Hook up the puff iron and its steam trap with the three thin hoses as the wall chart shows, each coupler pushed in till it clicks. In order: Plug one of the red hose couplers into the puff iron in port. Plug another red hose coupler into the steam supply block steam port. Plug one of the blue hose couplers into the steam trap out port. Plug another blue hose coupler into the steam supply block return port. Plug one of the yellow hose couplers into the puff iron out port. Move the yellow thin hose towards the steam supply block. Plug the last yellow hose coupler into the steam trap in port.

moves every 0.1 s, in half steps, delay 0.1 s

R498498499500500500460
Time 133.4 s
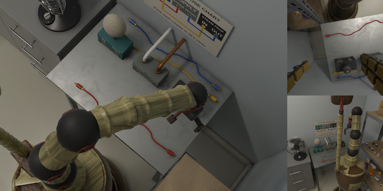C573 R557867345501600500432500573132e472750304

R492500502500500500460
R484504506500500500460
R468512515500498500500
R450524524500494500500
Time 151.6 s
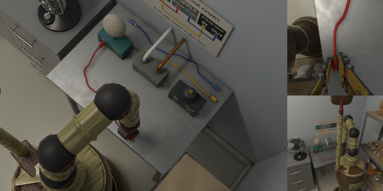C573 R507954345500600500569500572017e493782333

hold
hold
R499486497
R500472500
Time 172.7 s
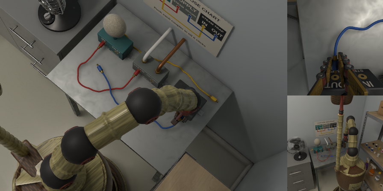C573 R568946364500600500423500563017e515791332

R512494511
R507496507
R504496505
hold
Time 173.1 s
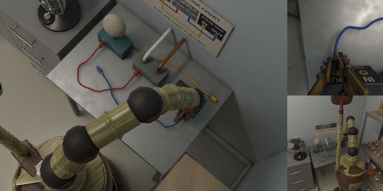C573 R570945365500600500422500563017e516792333

R502498501
R502498501
R502500501
hold
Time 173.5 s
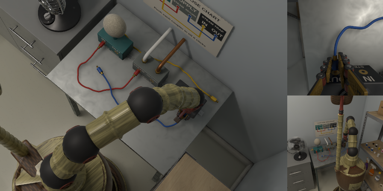C573 R570946366500600500422500563017e516793333

R503500502
R504498505
hold
hold
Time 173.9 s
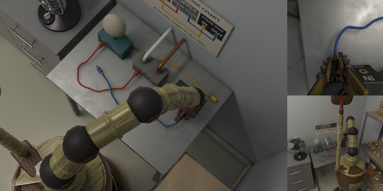C573 R571945366500600500422500563017e516793334

hold
R506498506
R508496510
R509496511
R511494512
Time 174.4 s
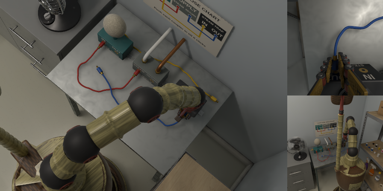C573 R571945367500600499423500563017e517794334

R513494516501498498500
R517492518
R518492519
R515490517
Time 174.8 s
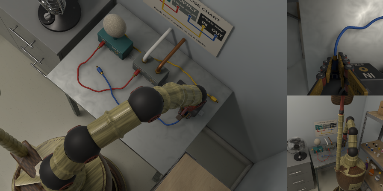C573 R572945368498600498422500563017e518795335

R517490518
hold
R509492511
R502494501
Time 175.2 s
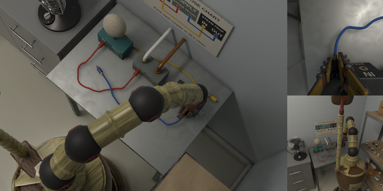C573 R572945368498600498422500563017e518795336

R498496496
R496496492
R493496493
hold
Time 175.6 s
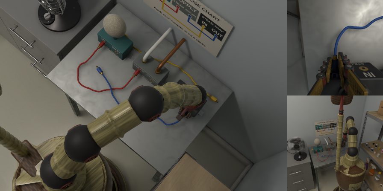C573 R572946368500600500422500563017e517794334

R494496494
hold
R494496494500500500522
hold
hold
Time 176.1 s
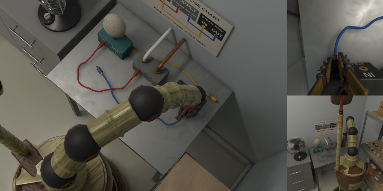C573 R572946368501600500422500563017e516793334

hold
hold
hold
hold
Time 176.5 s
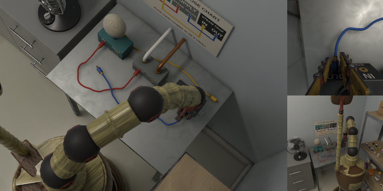C573 R571945367500600500422500563035e516793334

hold
hold
hold
R493488493
